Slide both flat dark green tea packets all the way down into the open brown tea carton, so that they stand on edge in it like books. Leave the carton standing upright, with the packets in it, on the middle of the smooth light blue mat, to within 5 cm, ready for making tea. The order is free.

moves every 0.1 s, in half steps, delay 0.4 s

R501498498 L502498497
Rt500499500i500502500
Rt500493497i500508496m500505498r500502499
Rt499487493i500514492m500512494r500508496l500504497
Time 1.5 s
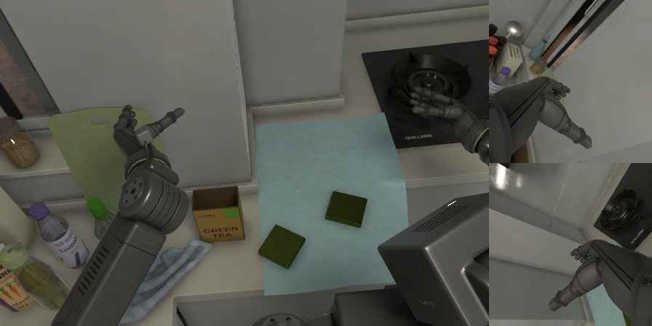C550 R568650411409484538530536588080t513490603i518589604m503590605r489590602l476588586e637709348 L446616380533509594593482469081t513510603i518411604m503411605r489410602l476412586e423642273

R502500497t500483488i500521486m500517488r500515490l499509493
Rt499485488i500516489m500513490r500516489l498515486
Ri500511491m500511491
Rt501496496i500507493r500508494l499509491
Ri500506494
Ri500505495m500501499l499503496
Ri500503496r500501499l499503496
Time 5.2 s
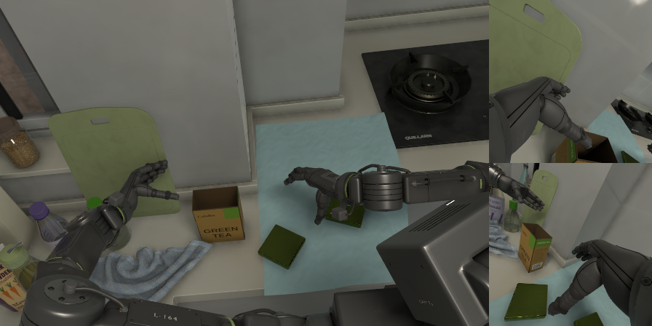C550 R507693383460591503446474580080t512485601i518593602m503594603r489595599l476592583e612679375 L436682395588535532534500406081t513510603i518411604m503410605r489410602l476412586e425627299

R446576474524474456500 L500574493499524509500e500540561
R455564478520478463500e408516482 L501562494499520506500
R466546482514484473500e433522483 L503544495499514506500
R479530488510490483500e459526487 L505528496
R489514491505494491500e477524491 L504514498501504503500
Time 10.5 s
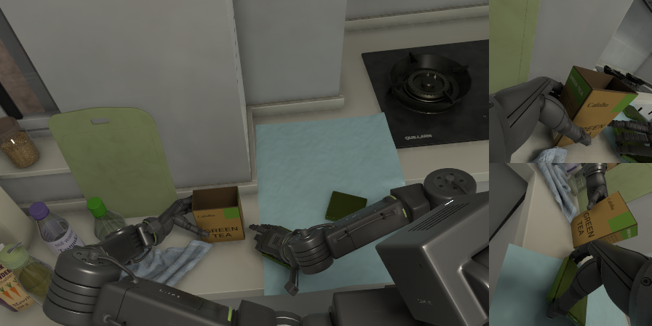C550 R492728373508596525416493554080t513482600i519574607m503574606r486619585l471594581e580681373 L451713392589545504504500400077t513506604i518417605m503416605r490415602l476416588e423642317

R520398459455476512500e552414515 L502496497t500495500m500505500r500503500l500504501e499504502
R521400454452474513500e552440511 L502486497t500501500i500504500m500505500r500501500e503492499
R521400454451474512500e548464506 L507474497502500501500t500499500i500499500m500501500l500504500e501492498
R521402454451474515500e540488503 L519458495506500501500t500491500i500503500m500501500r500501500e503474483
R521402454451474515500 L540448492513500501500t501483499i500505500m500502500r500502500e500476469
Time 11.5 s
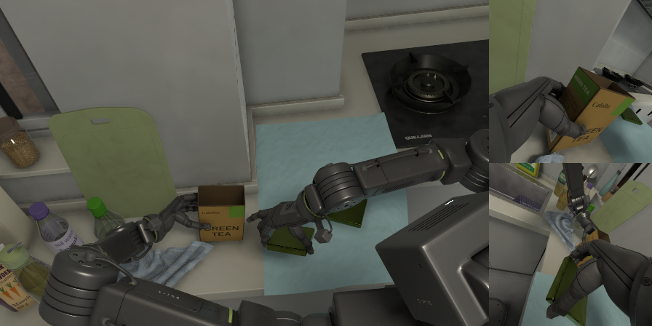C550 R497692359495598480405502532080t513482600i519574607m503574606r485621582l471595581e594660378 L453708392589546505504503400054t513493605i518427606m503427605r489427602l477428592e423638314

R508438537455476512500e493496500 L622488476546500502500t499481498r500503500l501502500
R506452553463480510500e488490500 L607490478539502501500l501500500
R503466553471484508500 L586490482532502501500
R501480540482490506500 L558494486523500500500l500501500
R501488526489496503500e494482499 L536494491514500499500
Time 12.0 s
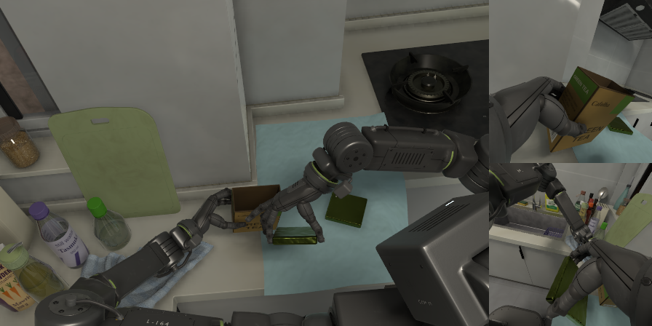C550 R500674354494585447401501512080t513482600i519574607m503574606r485621582l471595581e596663378 L476703388588543519504533406052t514493605i518428605m503428605r489428602l477430592e418650302

R501494510495498501500
L509498496
L505498496
hold
hold
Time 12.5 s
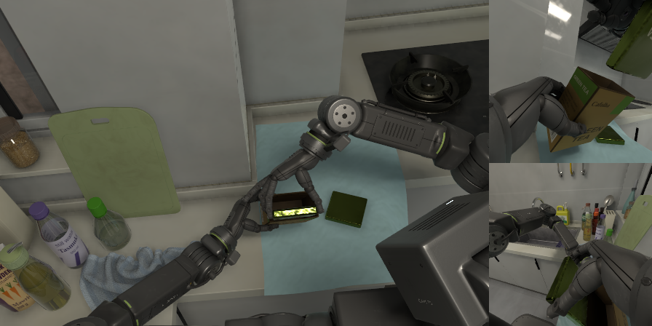C550 R500667363496572431400497502080t513482600i519574607m503574606r485621582l471595581e593662378 L492702386588539528504552415052t513493605i518428605m503428605r489429602l477430592e417667299

hold
R510504503501498505500
R517512510500494512500
R525524520500490516500
R527536528497490517500e516536500
R517550534497492512500e510528499
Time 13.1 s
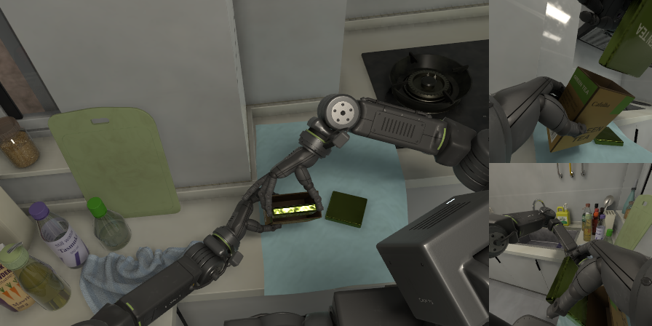C550 R500667363496572430400497502080t513482600i519574607m503574606r485621582l471595581e594660378 L493702386588538528504553415052t513493605i518428605m503428605r489429602l477430592e417668299

R504560535e499526497 Lt498481498r501503500l501502500
R496560533e490524497
R494556529
R495544523
R497532517
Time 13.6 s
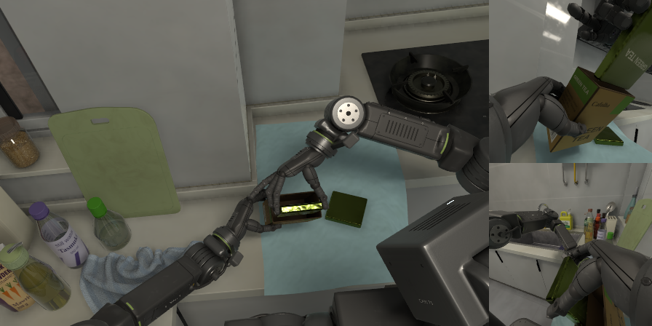C550 R504672368494570429401487496080t513482600i519574607m503574606r485621582l471595581e597666378 L493702386588538528504553415052t513493605i518428605m503428605r489429602l477430592e417668299

R499518509
R501508503502500501500
hold
hold
hold
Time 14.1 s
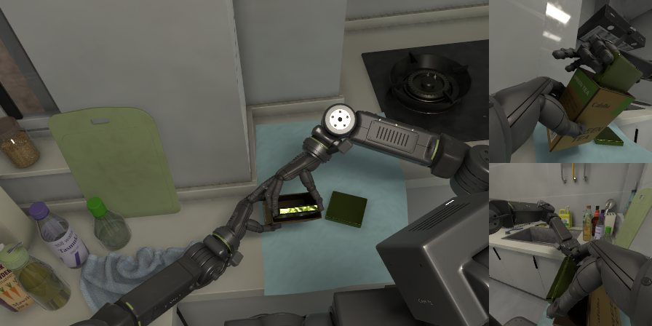C550 R502683374494570429401486496080t513482600i519574607m503574606r485621582l471595581e594671377 L493702386588538528504553415052t513493605i518428605m503428605r490429602l477430591e417668299

Rt500502501i500497500m500497500
Rt499500500i500499500m500499500l500501500
Rt500499499i500501500m500501500r500501499l500501499
R502496497t500498499i500501500m500502500r500502498l500502498
R504488493t499498499i500502501m500502500r500502497l500503498 Lt500480497m501505499l499503501
R509480485502498501500t498498499i500504501m500503500r500502497
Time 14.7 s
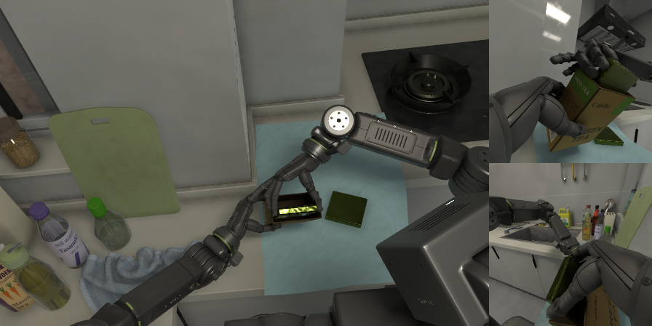C550 R502684374493570429401486495080t514482600i519574607m503575606r485621582l471595581e594671377 L493702386588538528504553415052t513493605i518428605m503428605r490429602l477430591e417668299

R527478474507494504500t501495496i499515496m500512499r502499499l503502498
R549482462512488507500t499498498m500516497r503492506l504498501 Ll501501500
R578498452522478513500t500501500i499511496r503490508l504497502e574506498 L502498497
R603516446528470519500t500505502i499505498m500507498r502488509e591518492
R615530448535462523500t502505503r501490507e602514487 Lt500481498i499509500
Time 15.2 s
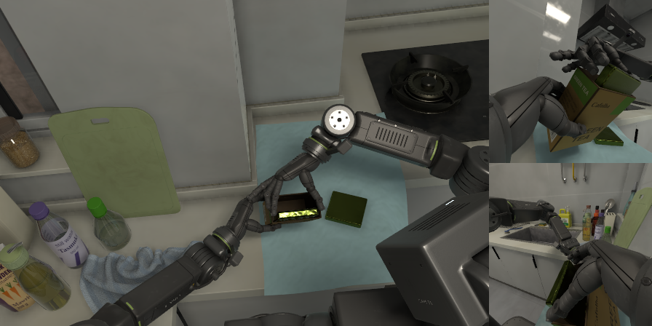C550 R502683374493570429401486495080t513479598i519578607m503578606r485623580l471597579e594671377 L493702386588538528504553415052t513493605i518428605m504428605r490429602l476430592e417668299

R619540458539458524500t502505502r501491506l500501499e599504483
R608544479541456525500t502504503r501493505e586494482
R594550503541454525500t501504502i500501499r500494504e568480485
R575552531543454526500r500495504e547478489
R560556555543454526500t498502501r500495503e524474496
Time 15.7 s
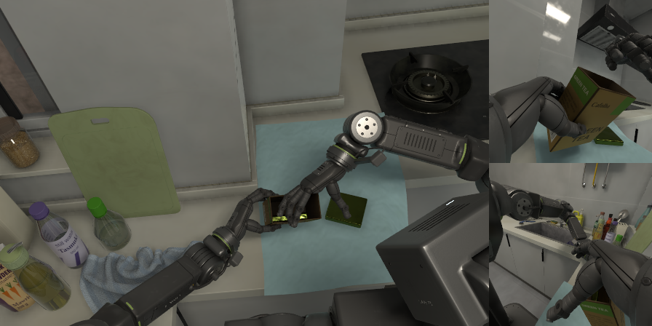C550 R517684366495580440405478478080t513480598i518592603m503594603r489610589l476592583e609672376 L493702386588538528504553415052t513493604i518428605m504428605r490429602l477430592e417668299

R546556575543454526500r500495503e506466501
R538558588543454526500t498500500r500495503e491458506
R533558597544456527500r500495503e483458509
R531558599544456527500r500497502e480462509
R529560595543458526500e475468506
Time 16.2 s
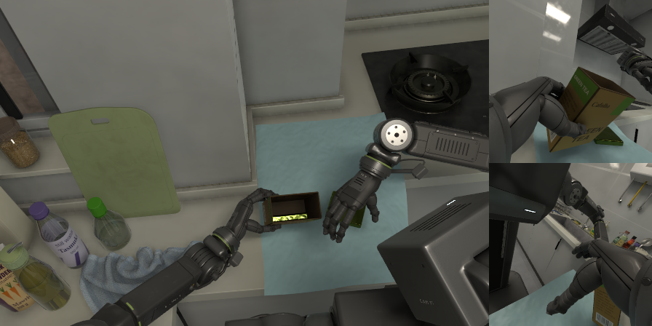C550 R535694368494593465422474444080t514485601i518593602m503594603r489600596l477591584e623669374 L493702386588538528504553415052t513493604i517428605m504428605r490429602l477430592e417668299

R527564587540460522500e475480506
R523564570534468518500e475492506
R517558550525476513500e481504505
R510544530516486508500e486510503
R508528514509492505500e496510500
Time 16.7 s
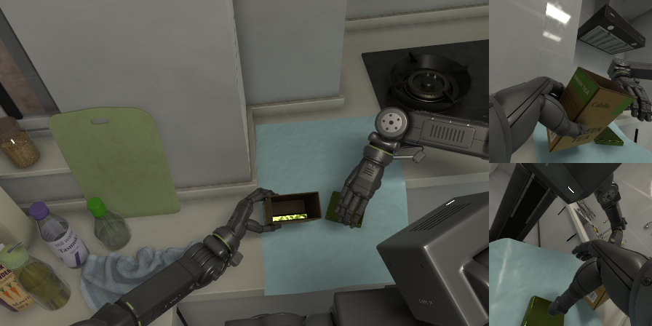C550 R541707388482598490448482416080t513485601i518593601m503594603r489594600l477591583e621662375 L493702386588538528504553415052t513493604i517428605m504428605r490429602l477430592e417668299

R504514505505498503500
hold
hold
hold
R504514500
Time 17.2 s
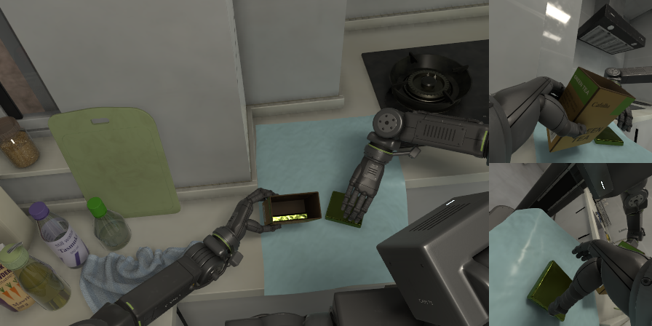C550 R544718399474597502464492407080t513485601i518593601m503594603r489594600l477591583e617662376 L493702386588538528504553415052t513493604i517428605m504428605r490429602l477430592e417668299

R509530501
R511548502
R509554501
R506546501
R504532500
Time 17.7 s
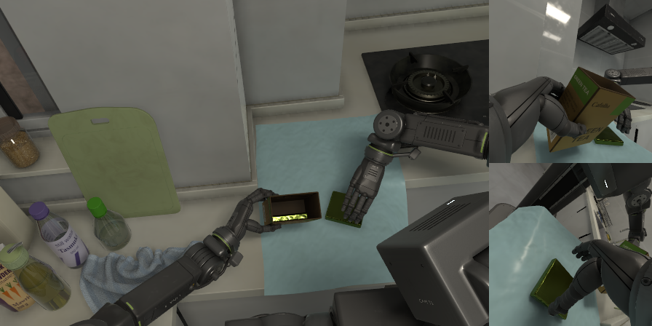C550 R544720400473596503464493407080t513485601i518593601m503594603r489594600l477591583e618663376 L493702386588538528504553415052t513493604i517428605m504428605r490429602l477430592e417668299

hold
hold
hold
Lt501480498i501509500m500505500r499503499
hold
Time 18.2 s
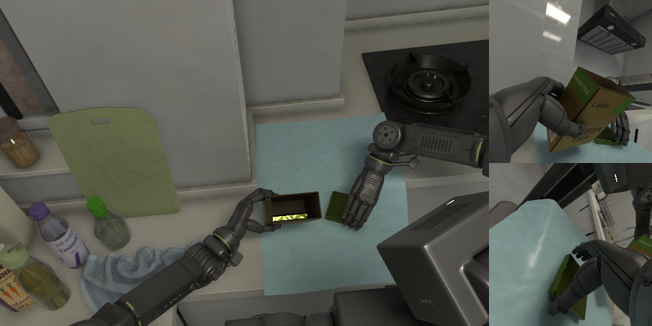C550 R546729400473596503464493407080t513485601i518593601m503594603r489594600l477591583e617668375 L493702386588538528504553415052t513493604i517428605m504428605r490429602l477430592e417668299

hold
Ri500492503m500491502r498508496l496502499
Ri501492503l495502499
Ri501492502m499491501r498508496
Ri501492502m499491501r498508496l497502498
Ri500492502m500491501r499508495l499502498
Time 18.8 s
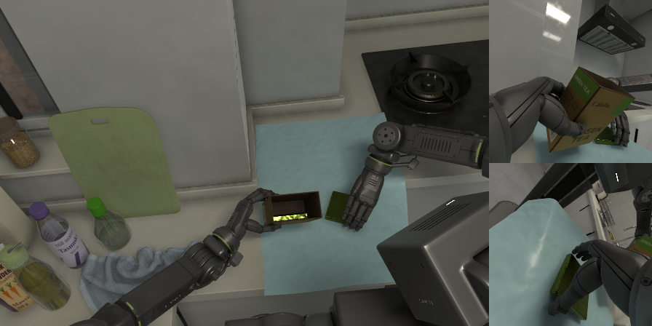C550 R546729400473596503464493407080t513485601i518593601m503594603r489594600l477591583e617669375 L493702386588538528504553415052t514493604i518428606m504428605r489429602l477430592e417668299

Ri500492501m500492500r499507495l499502498
Ri500491501m501492500r499507495
Ri500491501m501492500r499507495
Ri500491501m501492500
Ri499491500m500492499r500504496
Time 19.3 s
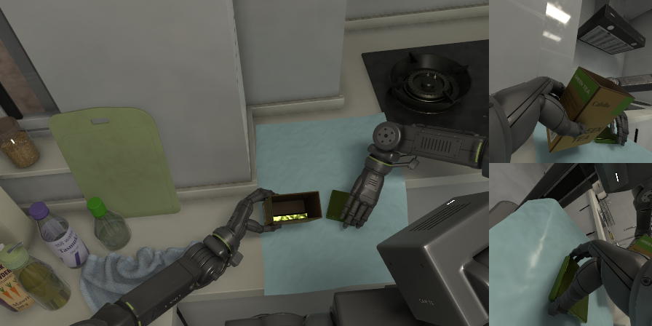C550 R546729400473596503464493407080t513485601i519581605m502581605r487607593l472593583e617669375 L493702386588538528504553415052t514493605i518428606m504428605r489429602l477430592e417668299

Rt500503501r500504497
R501500498i499494500
Lt499481497r501503500
hold
hold
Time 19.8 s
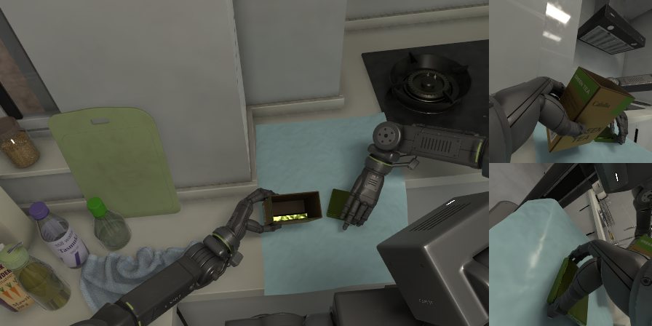C550 R546729400473596503464493407080t513482600i519575606m503576605r486616587l472593583e617669375 L493702386588538528504553415052t514493605i518428606m504428605r489429602l477430592e417668299

R502488497
R502472497500502500500e501478503
R501448491497504498500 Lt499482498
R497428482493508496500 Lt499483499i499508500
R492412463483518490500 Lt499484499m500504500
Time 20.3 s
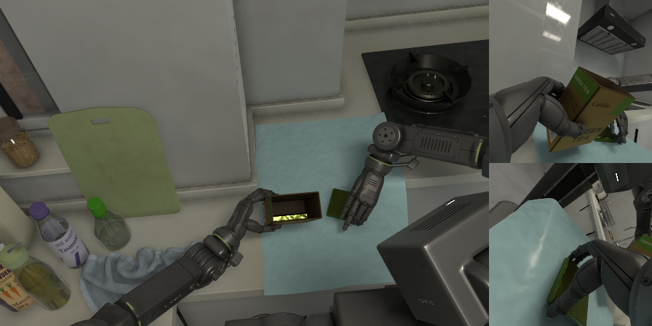C550 R546729400473596503464493407080t514482600i518574606m503575605r486619584l472593582e617669375 L493702386588538528504553415052t513493604i518428606m504428605r490429602l477430592e417668299

R488404443474528484500e518446494 Li499507500r500502500
R484402430466536479500 Lt499481498i500508499m500504499r500503500
R480402420461540476500 Lt500480498i500509499
R480404418459544475500 Lm500505499
R481406416457544474500e516448489
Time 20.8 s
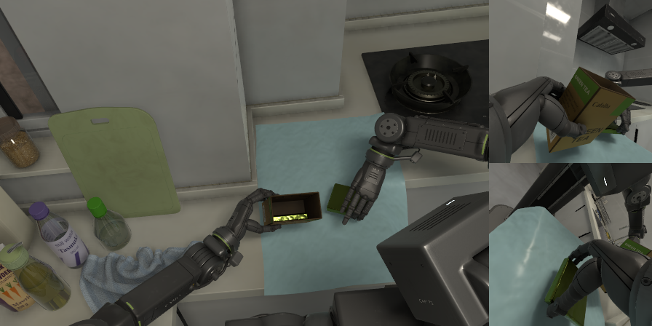C550 R545719398476597501460491409080t514482600i518574606m503575605r486619584l471593582e619663375 L493702386588538528504553415053t513494604i518428606m504428605r490429602l477430592e417668299

R481408416457544474500e520454486
R481408416457544474500e522468487
R478410417459544475500e522490490
R473410421459544475500e518504494
R461414430459544475500e501516503
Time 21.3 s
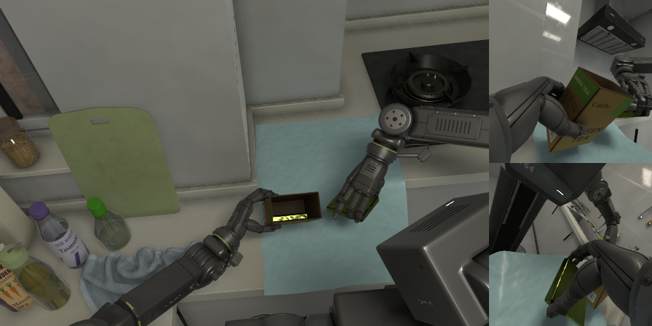C550 R542699382489598481434479428080t514482600i518574606m503575605r486619584l471593582e623652373 L493702386588538528504553415052t513493604i518428605m503428605r489429602l477430592e417668299

R444418442459542475500e479518511
R419430465462540477500e447522522
R398442487468536480500e420528528
R386456506472530485500e401528529
R389470517477524488500e397524524
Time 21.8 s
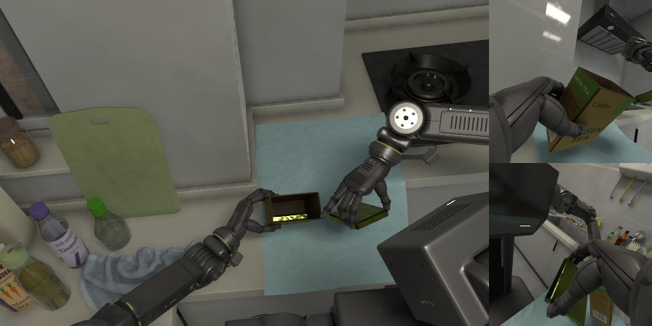C550 R536681365497590456412477459080t514482600i518574606m503575605r486619584l471593582e627648371 L493702386588538528504553415052t513493604i518428605m503428605r489429602l477430592e417668299

R404480519482518491500e406514516
R422486516488514493500
R449490511493510496500
R470494507
R486498503
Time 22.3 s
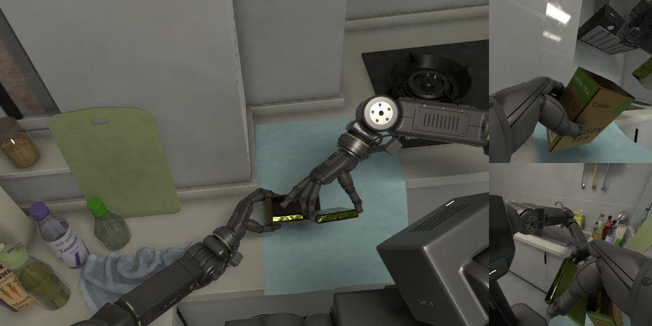C550 R517669362497578438402484485080t514482600i518574606m503575605r486619584l471593582e611652376 L493702386588538528504553415052t513493604i518428605m503428605r489429602l477430592e417668299

hold
hold
hold
hold
R503506507
